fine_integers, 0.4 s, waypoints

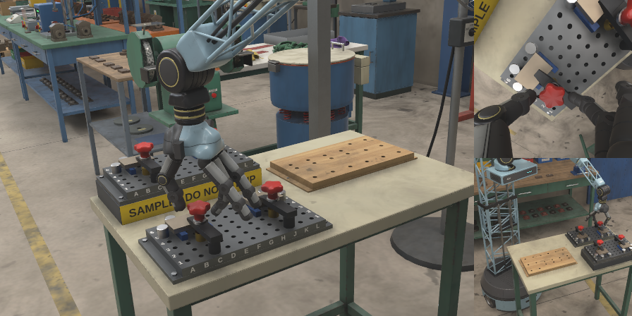R 674 467 106, 0 0 -100, -95 -31 0, 57, tips 0 -42 176, 30 112 167, 0 38 178, -30 115 165. Camera -29 1169 570, 60 -72 -35, -78 -63 -6
67369,46709,10622,-25425,18430,-50,5696,0,-4225,17561,3034,11238,16662,0,3801,17790,-3034,11481,16503

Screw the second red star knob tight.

67438,46581,10587,-27842,14524,-50,5744,0,-4125,17561,3034,12439,15716,0,3897,17794,-3034,12381,15803
